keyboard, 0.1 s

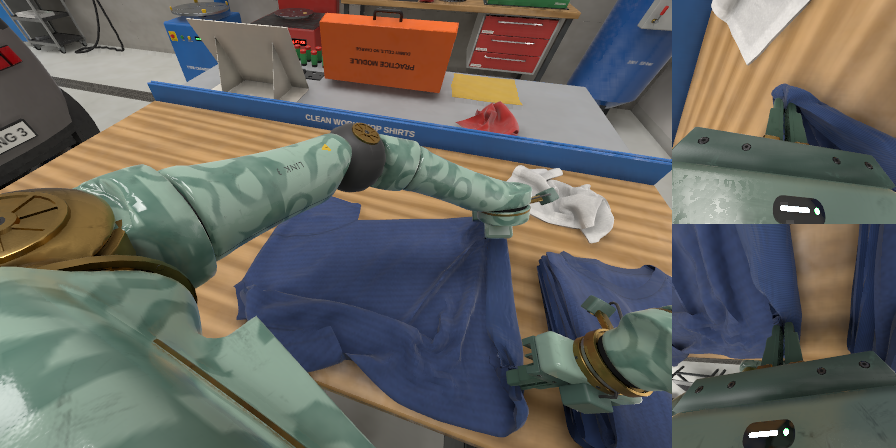R 286 476 93, -26 96 6, 92 26 -29, 4. L 379 479 441, 43 74 52, 1 57 -82, 4. Base. Head 43 49. Camera 1332, 0 75 66, 100 0 0

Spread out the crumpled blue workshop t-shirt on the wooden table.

R> r1 k1 l1 z15 L> x2
